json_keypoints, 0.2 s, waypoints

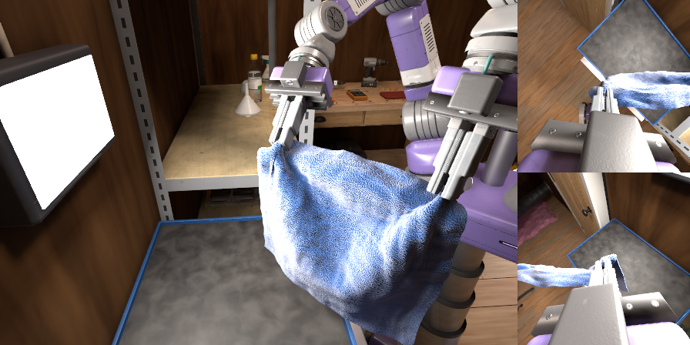R 553 -251 1339, 74 21 -63, 23 -97 -5, 5. L 541 -23 1340, 37 -5 -93, -17 -99 -1, 5. Camera 896 23 1529, -63 -60 -49, -67 74 -3
{"right": {"points": [463.7, -275.9, 1414.8, 550.3, -238.7, 1339.4, 556.0, -262.8, 1338.1]}, "left": {"points": [497.5, -16.4, 1451.1, 539.3, -35.1, 1339.5, 543.5, -10.5, 1339.7]}}

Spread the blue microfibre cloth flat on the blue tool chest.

{"right": {"points": [529.5, -273.9, 1398.1, 621.8, -238.0, 1329.1, 627.9, -263.3, 1329.0]}, "left": {"points": [521.2, -20.5, 1439.3, 569.0, -41.0, 1330.4, 572.8, -15.1, 1330.3]}}
